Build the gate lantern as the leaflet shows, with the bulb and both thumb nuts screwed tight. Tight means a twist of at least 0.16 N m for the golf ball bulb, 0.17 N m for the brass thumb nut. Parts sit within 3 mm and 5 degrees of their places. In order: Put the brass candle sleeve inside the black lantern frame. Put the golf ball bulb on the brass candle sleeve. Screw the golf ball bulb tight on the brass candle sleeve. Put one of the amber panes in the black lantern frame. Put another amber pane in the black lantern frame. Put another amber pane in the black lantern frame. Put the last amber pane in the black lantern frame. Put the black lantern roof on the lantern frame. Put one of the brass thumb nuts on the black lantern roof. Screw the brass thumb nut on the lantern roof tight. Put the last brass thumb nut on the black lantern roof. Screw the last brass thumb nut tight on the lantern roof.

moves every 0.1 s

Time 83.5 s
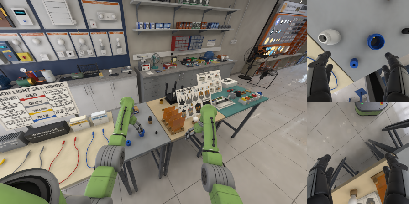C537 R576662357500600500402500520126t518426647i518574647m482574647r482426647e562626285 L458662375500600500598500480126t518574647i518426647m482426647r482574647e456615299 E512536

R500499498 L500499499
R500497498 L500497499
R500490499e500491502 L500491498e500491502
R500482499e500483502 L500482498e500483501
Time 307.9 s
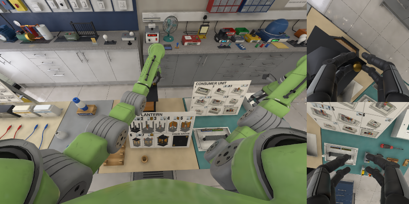C557 R646625330500600500597500524039t518473647i518528646m482528646r482472646e591588281 L497643385492599509577500564013t518516645i518487645m482481646r482518646e476602309 E498556

L496492494500463500500
L494490492500448500500m500498500r500503500
L495491491500442500500
L496494490500441500500
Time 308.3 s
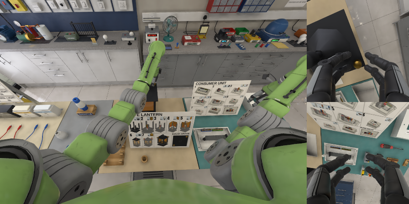C557 R646625330500600500597500524039t518473647i518528646m482528646r482472646e591588281 L496640383489599503522500598032t518524647i518476646m482475646r482525646e476597311 E498556

L498496490500441500500
L500499490499441500500
L502499491499441500500r500499500
L504498492500442500500
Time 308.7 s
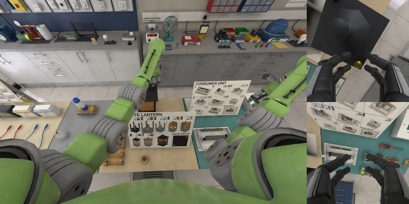C557 R646625330500600500597500524039t518473647i518528646m482528646r482472646e591588281 L497640379491599493442500581033t518524647i518476646m482475646r482525646e476590312 E498556

L505499492500441500500
L505499494500441500500
L505499495500441500500
L506498497500442500500
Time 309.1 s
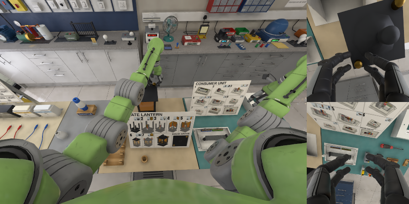C557 R646625330500600500597500524039t518473647i518528646m482528646r482472646e591588281 L499640378497599489402500521033t518524647i518476646m482475646r482524646e475584311 E498556

L506499499500442500500
L506498501500442500500
L505499502500442499500
L504499503500441500500
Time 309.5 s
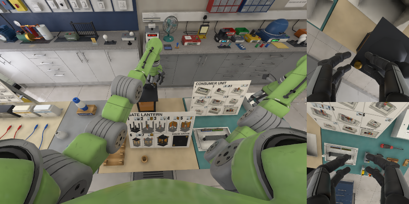C557 R646625330500600500597500524039t518473647i518528646m482528646r482472646e591588281 L503640379507599491426500433033t518524647i518476646m482475646r482524646e474579310 E498556

L503499504500441500500
L502499505501442500500
L500499506501442500500
L499499506500442500500
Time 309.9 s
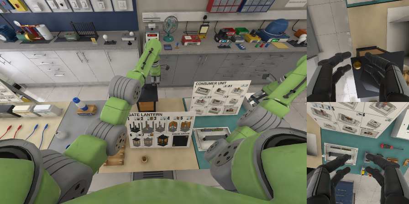C557 R646625330500600500597500524039t518473647i518528646m482528646r482472646e591588281 L504640382511599500501500400033t518524647i518476646m482475646r482524646e473578308 E498556

L497499506500441500500
L495501505500441500500
L494503504501441500500
L493506503500442500500
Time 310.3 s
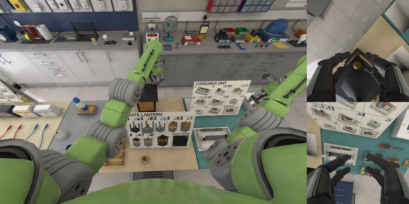C557 R646625330500600500597500524039t518473647i518528646m482528646r482472646e591588281 L503640385507599508575500434033t518524647i518476646m482475646r482524646e473579306 E498556

L492508502500442500500
L493507501500454500500
L495504499501476500500
hold
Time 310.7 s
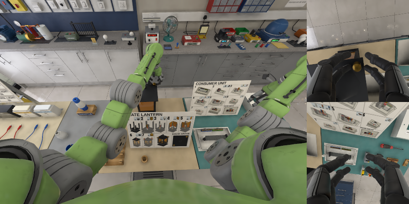C557 R646625330500600500597500524039t518473647i518528646m482528646r482472646e591588281 L501643386502599511600499490033t518524647i518476646m482475646r482524646e474581306 E498556

hold
L499498498500500500500
Le503524505
hold
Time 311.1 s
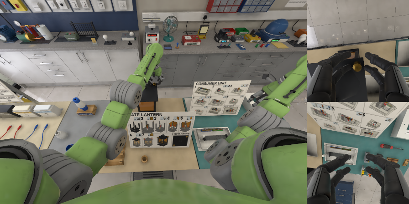C557 R646625330500600500597500524039t518473647i518528646m482528646r482472646e591588281 L501643386501599511600500491033t518524647i518476646m482475646r482524646e474581306 E498556

R499500499 L499501498t500494500i500505500m500505500r500495500
Re501500502 L498501498t500489500i500510500m500511500r500490500e501506502
L498500497t500496499i500506499m500506499r500494499e501506502
Lt500486494i500521492m500521492r500479492e501503502
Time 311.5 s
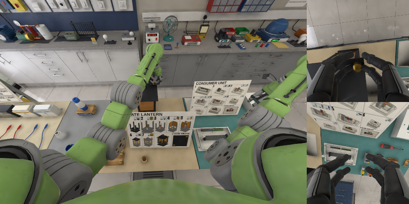C557 R646625330500600500597500524039t518473647i518528646m482528646r482472646e591587281 L500643386501599511600500491018t518517646i518483646m482481647r482517646e473582306 E498556

L500498498500513500500t500477488i500533482m500535481r500467482
L503499497500535500500t500472484i500538475m500542473r500460474
L505498495500552500500t500481489i500526483r500460475
L505498493500558500500t500483490i500523485m500538476r500463477
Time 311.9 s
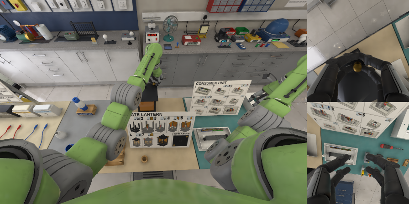C557 R646625330500600500597500524039t518473647i518528646m482528646r482472646e591587280 L502643385506599509582500442000t518507642i518497640m482484645r482515645e473584306 E498556

L504498492500559500500t500484491i500520487m500536478r500465479
L503498491500559499500t500486492i500519489m500535480r500466481
L502498490499559499500t500486493i500518490m500534481r500468482
L500498490499559500500t500487493i500517491m500533482r500468483
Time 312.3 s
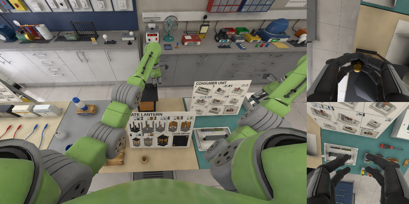C557 R646625330500600500597500524039t518473647i518528646m482528646r482472646e591587280 L504643382511599500511499401000t518507642i518497640m482484645r482515645e473585307 E498556

L499498490500559500500r500469483
L497498490500559500500t500488494i500516491m500531484r500470484
L496498491500559500500t500489494i500515491m500530484r500471484
L494498491499559500500t500490494i500514492m500529485r500472485
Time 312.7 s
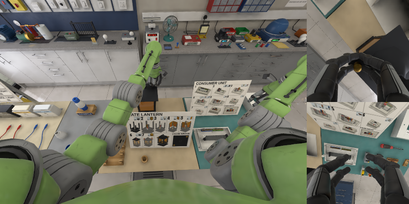C557 R646625330500600500597500524039t518473647i518528646m482528646r482472646e591587280 L503643379508599493441499420000t518507642i518497641m482484645r482516645e474585309 E498556

L493498492499559500500t500490495r500472486
L492498494500559500500i500513493m500528486r500473486
L492498495500559500500
L491498497500559500500t500490495
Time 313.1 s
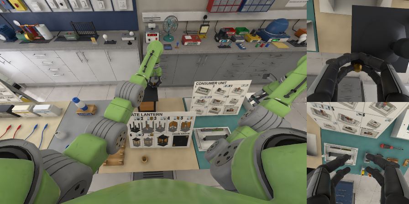C557 R646625329500600500597500524039t518473647i518528646m482528646r482472646e591587280 L500643377499599489400499502000t518507643i518497641m482484645r482516645e475587311 E498556

L491498499500559500500t500491495r500473487
L492498500500559500500i500512494m500527487r500474487
L493498501500559500500
L494498503500559500500m500526487
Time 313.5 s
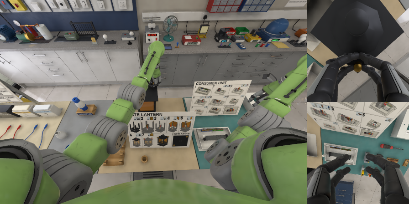C557 R646625329500600500597500524039t518473647i518528646m482528646r482472646e591587280 L497643379491599493435500576000t518507643i518496641m482484645r482516645e476591311 E498556

L495498504500559500500
L496498504501559500500i500512494
L498498505501559499500
L499498505500559500500r500474488
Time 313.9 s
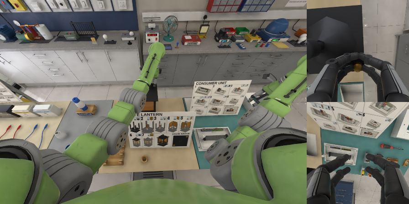C557 R646625329500600500597500524039t518473647i518528646m482528646r482472646e591587280 L496643382489599501503500600000t518507643i518496641m482484645r482516645e476597310 E498556

L501498505500559500500t500492496
L503498504500559500500
L502498502500546499500i500511494m500526488
L501498500500524499500r500475488
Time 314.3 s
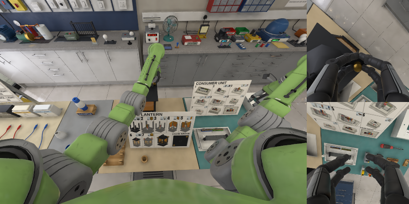C557 R646625329500600500597500524039t518473647i518528646m482528646r482472646e591587280 L497643385493599508575500566000t518507643i518496641m482484646r482516646e476601309 E498556

Lm500525488
hold
L498498497500500500500
Lt500492496m500525488
Li500510495r500475488
R498499498 L499499498t500494497i500508496m500522490r500478490
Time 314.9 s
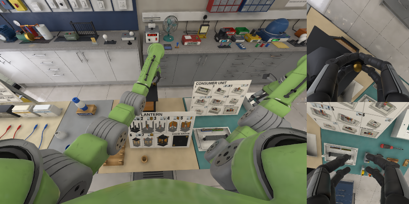C557 R646625329500600500597500524039t518473647i518528646m482528646r482472646e591587280 L497643385493599508577500564000t518507643i518496641m482484646r482516646e475601309 E498556

L499499498500499500500t500503501i500497501m500510496r500490496
R498499498 L498499497500498500500t500513503i500484505m500497500r500503500
Lt500516504i500480506m500492501r500508501
L498497496500486500500m500491501r500509501
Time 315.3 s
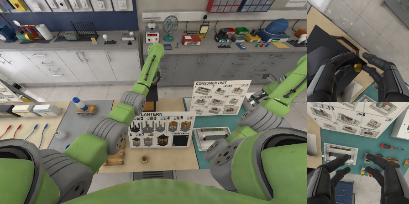C557 R646625330500600500597500524039t518473647i518528646m482528646r482472646e591587281 L497643385493599508575500566023t518520646i518482646m482480646r482521646e476601309 E498556

L496493494500464500500i500490502
L495490492501448500500i500496500m500497500r500503500
L495491491500442500500
L497494490500442500500r500499500
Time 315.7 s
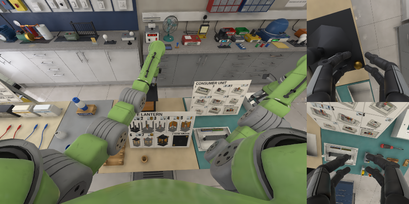C557 R646625330500600500597500524039t518473647i518528646m482528646r482472646e591587281 L496640382489599501512500599032t518524647i518476647m482475647r482525646e476596310 E498556

L499496490500441500500
L500498490500441500500
L502498491500441500500
L503499492500441500500e499484505
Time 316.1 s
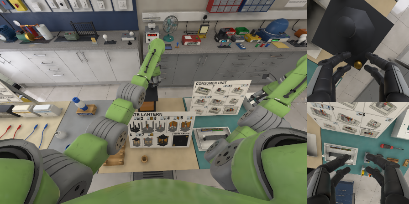C557 R646625330500600500597500524039t518473647i518528646m482528646r482472646e591587281 L496640379491599494442499581033t518524647i518476647m482475646r482525647e476589311 E498556

L505499493500442500500
L505500494500441500500
L506499495500441500500
L506499497500441500500e497493500
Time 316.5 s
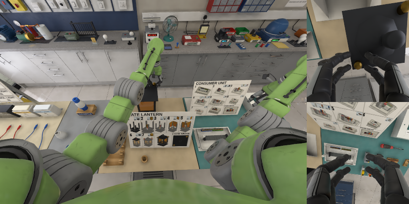C557 R646625330500600500597500524039t518473647i518528646m482528646r482472646e591587281 L500640377499599489400499500033t518524647i518476647m482475646r482524647e475583311 E498556

L506498499501442500500e497502500
L505499501500442500500e497503499
L505499502500441499500e497503498
L504500503500441499500e497505498
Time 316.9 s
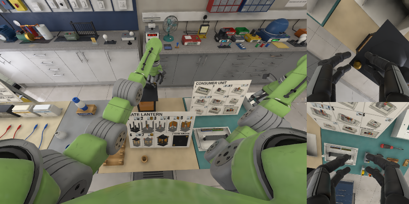C557 R646625330500600500597500524039t518473647i518528646m482528646r482472646e591587281 L503640379508599492433499425033t518524647i518476647m482475646r482524647e474584310 E498556

L503500504501441500500e498506498
L502499506501442500500e499506497
L501499506501442500500e500505498
L499499506500441500500e500502498
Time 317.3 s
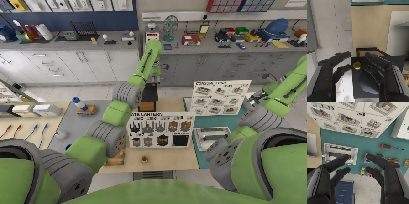C557 R646625330500600500597500524039t518473647i518528646m482528646r482472646e591587281 L504640382510599501511500401033t518524647i518476647m482475646r482524647e473586309 E498556

L497499505501441500500e501504497
L495500505501441500500e501505498
L493503504501442500500
L492505503501442500500e502502499
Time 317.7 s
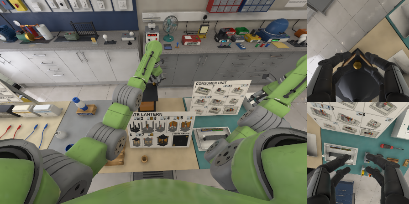C557 R646625330500600500597500524039t518473647i518528646m482528646r482472646e591587281 L502641385506599509581500442033t518524647i518476647m482475646r482524647e473588307 E498556

L492508501500441500500e503503498
L493507500500454500500e503502501
L496503500501476500500
hold
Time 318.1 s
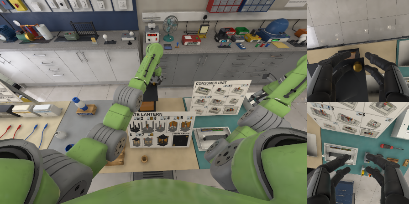C557 R646625330500600500597500524039t518473647i518528646m482528646r482472646e591587281 L500643386501599511600500491033t518524647i518476647m482475646r482524647e474589306 E498556

L499499498
hold
hold
hold
L499498498
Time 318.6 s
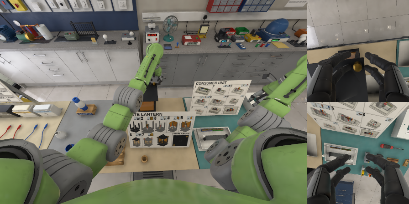C557 R646625330500600500597500524039t518473647i518528646m482528646r482472646e591587281 L500643386501599511600500491033t518524647i518476647m482475646r482524647e474589306 E498556

L499497498
hold
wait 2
L498500499t500494500i500505500m500505500r500495500
Li500510500m500510500r500490500
